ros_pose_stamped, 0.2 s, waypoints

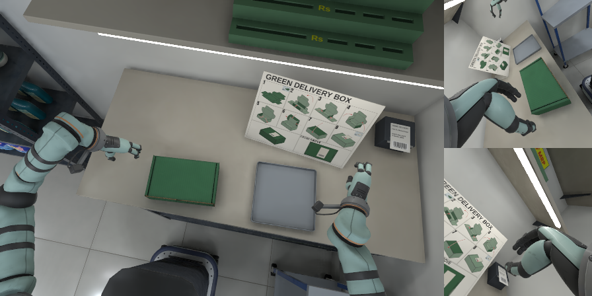R 561 -518 1157, 58 -21 -79, 74 -26 62, 26, tips 12 20 104, 18 59 105, 3 59 105. L 493 153 1121, -8 14 -99, -40 90 16, 53, tips 13 -7 105, 18 -72 105, 4 -72 105. Base. Camera 310 -178 1861, 34 6 -94, 19 -98 1
right_pose: {position: {x: 0.5610, y: -0.5183, z: 1.1568}, orientation: {x: 0.773, y: 0.544, z: 0.187, w: 0.269}}
right_gripper: {position: 0.0264}
right_thumb: {thumb_x: 0.0125, thumb_y: 0.0199, thumb_z: 0.1042}
right_index: {index_x: 0.0176, index_y: 0.0589, index_z: 0.1054}
right_middle: {middle_x: 0.0034, middle_y: 0.0589, middle_z: 0.1051}
left_pose: {position: {x: 0.4925, y: 0.1529, z: 1.1208}, orientation: {x: 0.208, y: -0.975, z: -0.077, w: 0.024}}
left_gripper: {position: 0.0527}
left_thumb: {thumb_x: 0.0128, thumb_y: -0.0065, thumb_z: 0.1048}
left_index: {index_x: 0.0178, index_y: -0.0720, index_z: 0.1053}
left_middle: {middle_x: 0.0036, middle_y: -0.0716, middle_z: 0.1051}
base: {forward: 0.0000, left: 0.0000, turn_left: 0.000}

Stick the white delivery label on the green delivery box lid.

right_pose: {position: {x: 0.5636, y: -0.5263, z: 1.1514}, orientation: {x: 0.774, y: 0.543, z: 0.188, w: 0.265}}
right_gripper: {position: 0.0258}
right_thumb: {thumb_x: 0.0124, thumb_y: 0.0203, thumb_z: 0.1047}
right_index: {index_x: 0.0176, index_y: 0.0584, index_z: 0.1054}
right_middle: {middle_x: 0.0032, middle_y: 0.0589, middle_z: 0.1056}
left_pose: {position: {x: 0.4950, y: 0.1450, z: 1.1206}, orientation: {x: 0.210, y: -0.974, z: -0.079, w: 0.026}}
left_gripper: {position: 0.0532}
left_thumb: {thumb_x: 0.0129, thumb_y: -0.0062, thumb_z: 0.1047}
left_index: {index_x: 0.0177, index_y: -0.0719, index_z: 0.1053}
left_middle: {middle_x: 0.0036, middle_y: -0.0700, middle_z: 0.1050}
base: {forward: 0.0195, left: -0.0831, turn_left: -0.001}
